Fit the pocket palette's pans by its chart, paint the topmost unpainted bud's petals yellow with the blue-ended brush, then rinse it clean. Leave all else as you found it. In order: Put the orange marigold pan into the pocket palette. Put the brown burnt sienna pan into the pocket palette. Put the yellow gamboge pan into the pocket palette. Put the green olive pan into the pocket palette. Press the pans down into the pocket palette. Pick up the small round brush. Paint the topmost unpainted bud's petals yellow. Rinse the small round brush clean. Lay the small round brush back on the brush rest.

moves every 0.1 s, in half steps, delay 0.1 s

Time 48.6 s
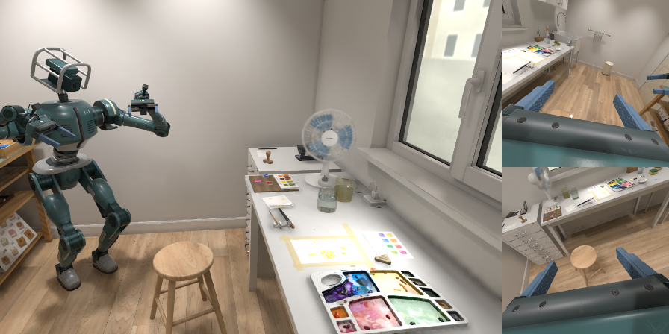C521 R317596564587550498498500400110e198591563 L373582636530524408405500469110e367623738

B530480495
B534477494
B538475493
B541473493
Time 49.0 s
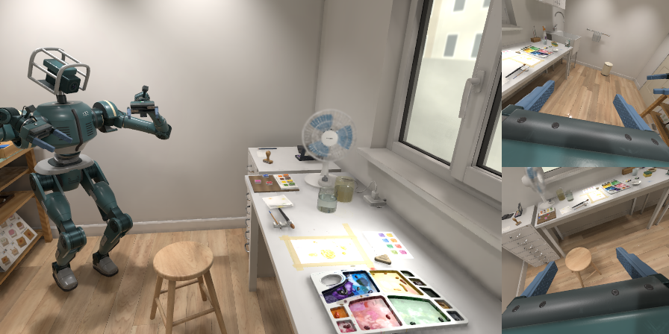C521 R320596550587550497496500400110e201591550 L377581621528524407404500471110e372623722

B545471493
B548469492
B551467491
B554464491
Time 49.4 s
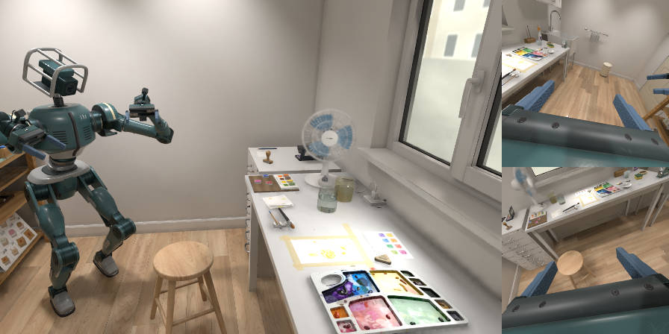C521 R325596528586550495494500400110e206591531 L383582598526524407404500473110e381623699

B556463490
B558461490
B560460490
B562459490
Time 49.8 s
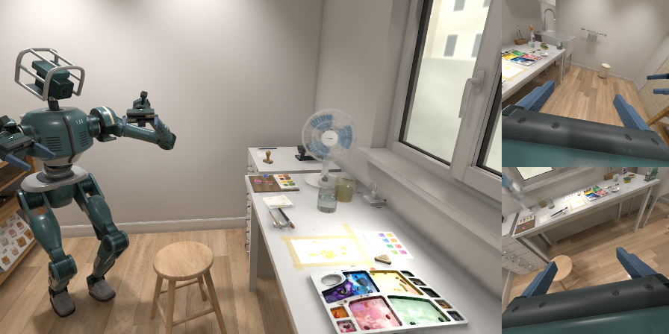C521 R330596496586550492491500400110e212591499 L391582564523524406403500476110e393623661

B563459489
B563458489
B563458489
B564458489
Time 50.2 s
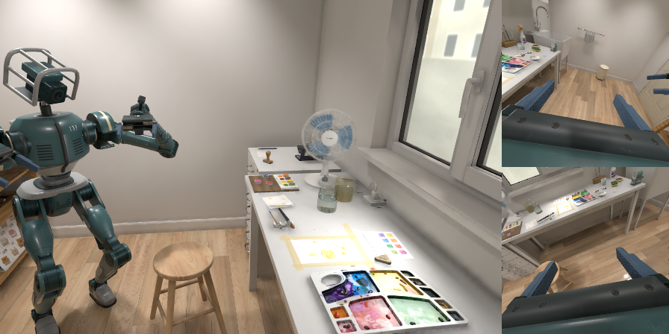C521 R335596468586550490488500401110e216591478 L397582534521524405402500479110e400623636

B565458489
B564458489
B563458489
B562459489
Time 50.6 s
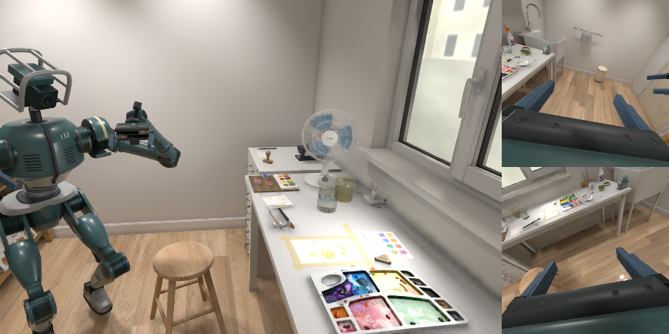C521 R339596435586550487485500401110e220591449 L403582500518524405402500482110e409623601

B560460490
B559461490
B556463491
B554464491
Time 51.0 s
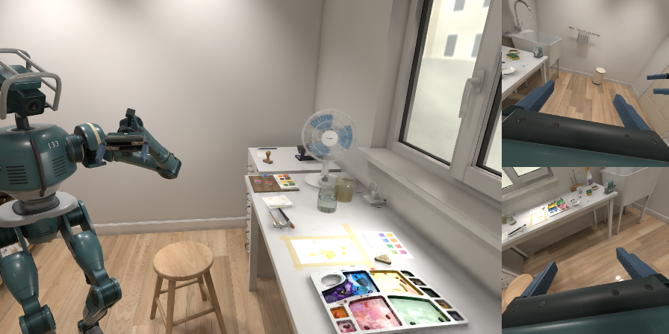C521 R341596401585550485482500402110e224591415 L407582463515524404401500485110e418623560

B552466491
B549468491
B546470492
B542473493
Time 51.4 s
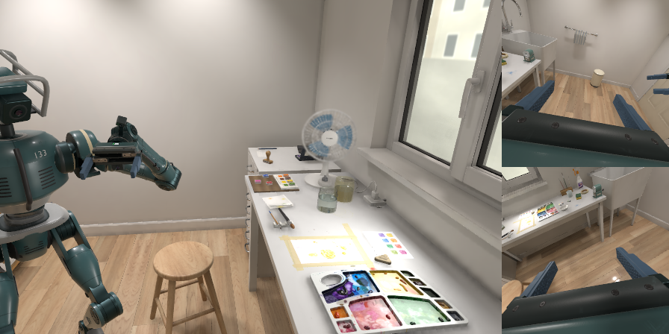C521 R342596377585550483480500402110e225591398 L410582438512524404401500487110e423623539

B538475494
B534477494
B531480495
B527483495
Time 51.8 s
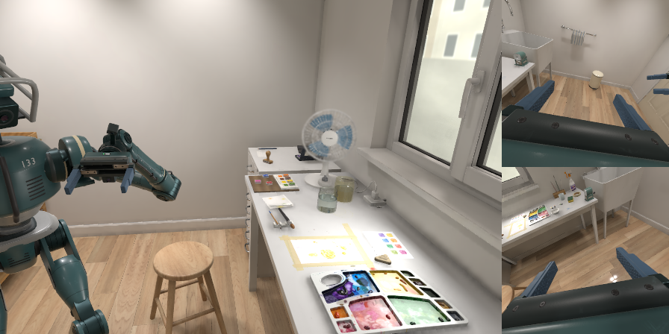C521 R343596357584550481478500402110e226591380 L412582417511524404401500489110e426623517

B523485496
B518488497
B514491498
B509494499
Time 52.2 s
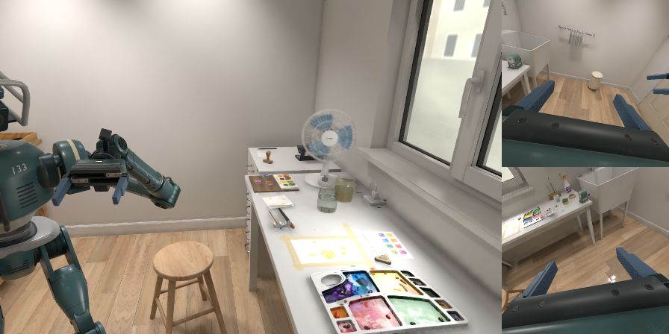C521 R343596345584550480477500403110e227591369 L413582404509524403400500490110e428623504

B504497499
hold
hold
hold
